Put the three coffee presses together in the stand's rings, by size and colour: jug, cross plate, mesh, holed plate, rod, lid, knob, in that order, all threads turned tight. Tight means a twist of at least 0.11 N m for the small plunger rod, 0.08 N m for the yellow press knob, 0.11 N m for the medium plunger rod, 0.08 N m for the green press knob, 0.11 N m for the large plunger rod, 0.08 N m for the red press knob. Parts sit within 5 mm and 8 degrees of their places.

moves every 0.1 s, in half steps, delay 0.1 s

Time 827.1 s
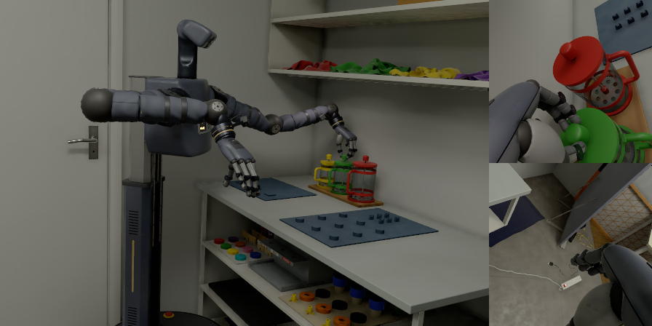C511 R502583589500600500570500428096t515488623i521606624m504606625r487607622l472604602e406532588 L620595827500600500424500565019t515470624i524436625m506437625r490457556l478459551e533563817

L500500500t500501500i500499500m500499500r500501500
L500500500t500502500i499498500m500498500r500501500
L500498500500496500500t500503500i500497500m500497500
L500498500500468500500t500503500i500497500m500497500
L500498500500436500500
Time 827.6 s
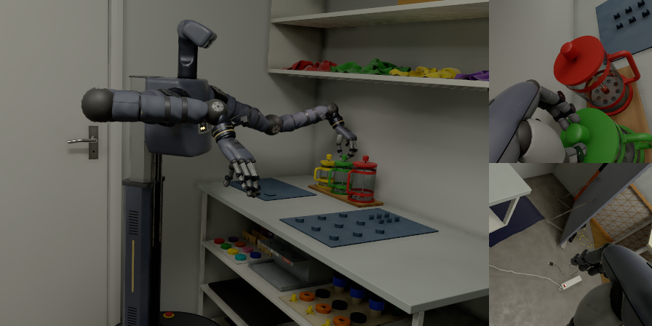C511 R502583589500600500570500428096t515488623i521606624m504606625r487607622l472604602e406532588 L620595827500600500421500562024t515473624i523434625m506435625r490458556l478459551e532564817

L498498500500414500500t500502500m500497500r500500503l500500503e460568503
L500498498500402500500i500499500r500501504l500501503
L500498498500394500500i500499500r500501507l501502506
L501498498500390500500m500499501l500501504
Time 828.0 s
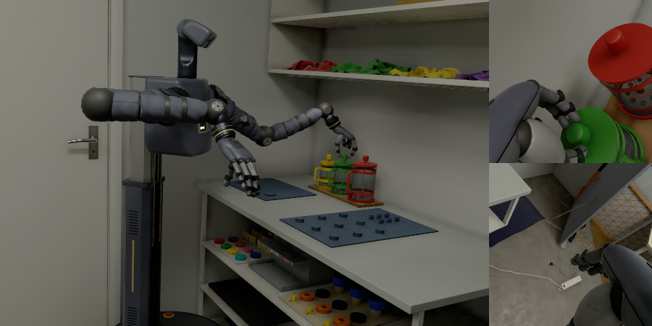C511 R502583589500600500570500428096t515488623i521606624m504606625r487607622l472604602e406531588 L619595827499600500400499500029t515475624i524432625m506431625r490459560l478459553e525577817

L501500498500388500500i500499501m500499501r500501504l500500503
L502500500500388500500t500501501r500500502l500500502
L502500500500388500500r500500502
L502500500500388500500
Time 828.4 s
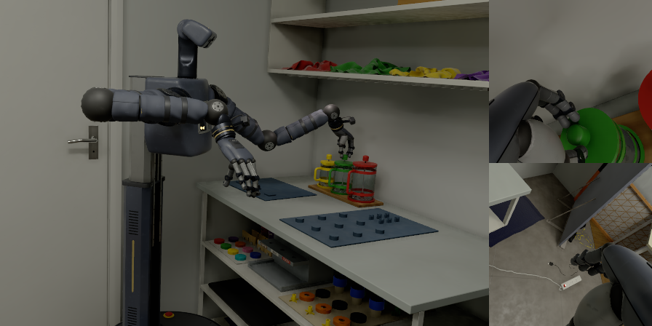C511 R502583589500600500570500428096t515488623i521606624m504606625r487607622l472604602e406531588 L619595827500600499433500426031t515476624i524430626m506430625r490460565l478460558e528581809

L500498498500406502500l500500501
L500496498502450501500
L498498500502484501500
Ll501500501
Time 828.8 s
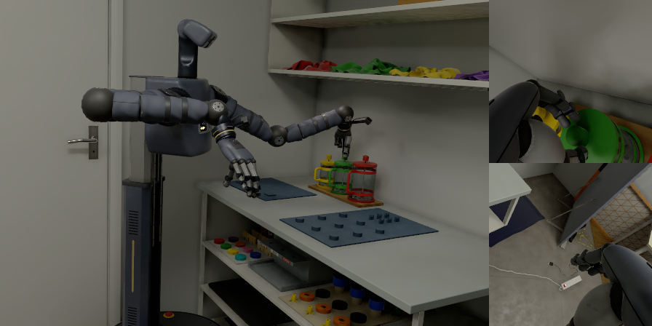C511 R502583589500600500570500428096t515488623i521606624m504606625r487607622l472604602e406531588 L620595827500600501481501402031t515476625i524430626m506430625r490460566l478460559e538573798

hold
Lt500493500i500507500m500507500
Lm500511500
Lt500493500i500507500m500506500
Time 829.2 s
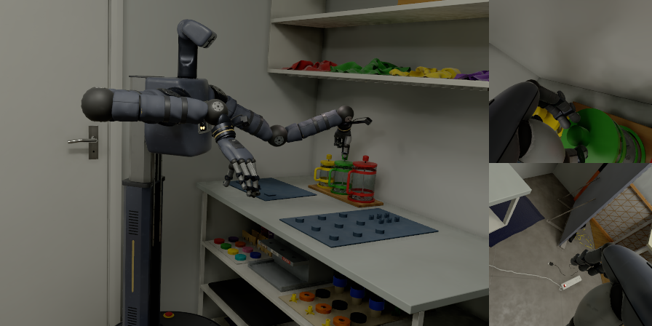C511 R502583589500600500570500428096t515488623i521606624m504606625r487607622l472604602e406531588 L619595827500600500481500402025t515473625i524434626m506434626r490460566l479460559e538573797

L500500500t500498499i500504499m500503499
L500502500t501487496i499506498m500504497r500500499l500500499
L500508500t502474490i498512495m499511494r500500497l500500497
L500510500t503469488i498514495m499513494
